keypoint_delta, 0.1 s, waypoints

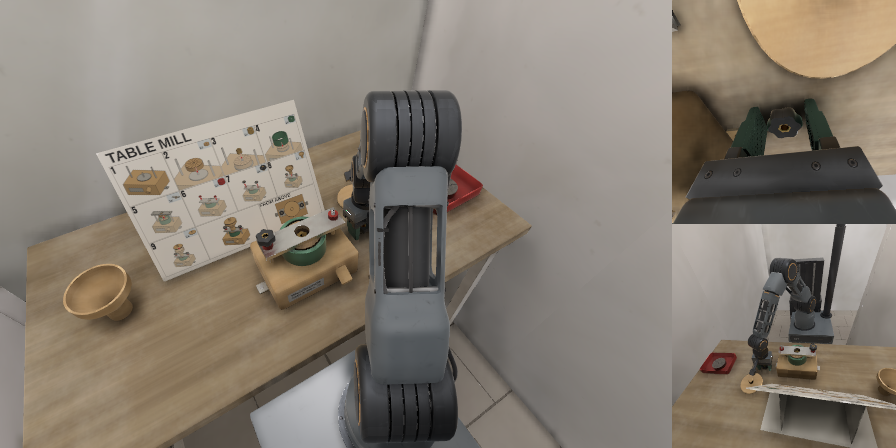R 70 648 539, 0 100 0, 85 0 53, 48. Base. Camera 662, 0 76 65, 100 0 0

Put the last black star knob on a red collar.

R500500500534500521466500479 B500500500
